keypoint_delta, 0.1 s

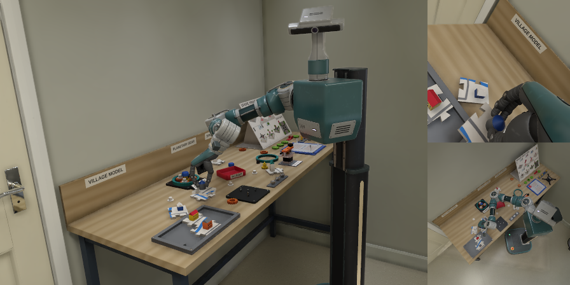R -73 478 1259, 0 100 0, -97 0 26, 17, tips 16 33 123, 23 64 125, 5 65 125, -10 43 56, -22 42 51. Base. Camera 582, -2 25 97, 100 7 0

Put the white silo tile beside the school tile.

R505522461484501502513501496t500516494i499494498m501491497r500500500l500500500
